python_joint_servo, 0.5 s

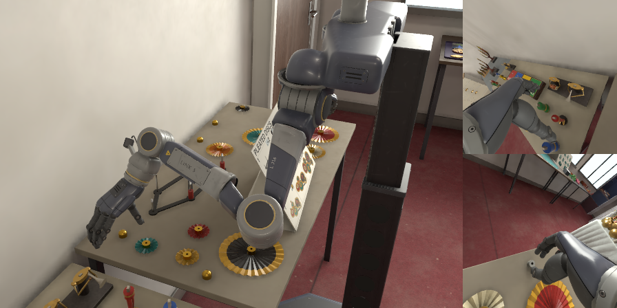R joints 89 65 -101 43 41 -73 110, 215 -736 846, 0 0 -100, -73 -69 0, 28, tips 15 26 124, 23 68 126, 6 68 126, -10 41 66, -21 39 60. L joints 84 58 -80 102 26 -89 64, 443 478 1021, 0 0 -100, -54 -84 0, 96, tips 15 12 123, 21 -106 124, 4 -106 125, -13 -107 122, -28 -104 102. Torso joints 685. Base. Camera -148 1169 1735, 34 -79 -50, -92 -39 0
right.servo_j([1.545, 1.129, -1.769, 0.747, 0.713, -1.274, 1.928])
right.gripper.move(0.028)
right.move_thumb(0.015, 0.026, 0.124)
right.move_index(0.023, 0.068, 0.126)
right.move_middle(0.006, 0.068, 0.126)
right.move_ring(-0.010, 0.041, 0.066)
right.move_little(-0.021, 0.039, 0.060)
left.servo_j([1.462, 1.014, -1.397, 1.773, 0.449, -1.555, 1.121])
left.gripper.move(0.096)
left.move_thumb(0.015, 0.012, 0.123)
left.move_index(0.021, -0.106, 0.124)
left.move_middle(0.004, -0.106, 0.125)
left.move_ring(-0.013, -0.107, 0.122)
left.move_little(-0.028, -0.104, 0.102)
torso.move(0.685)
base.move(0.000, 0.000, 0.000)

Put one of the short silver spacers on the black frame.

right.servo_j([1.491, 1.072, -1.758, 0.629, 0.693, -1.198, 1.925])
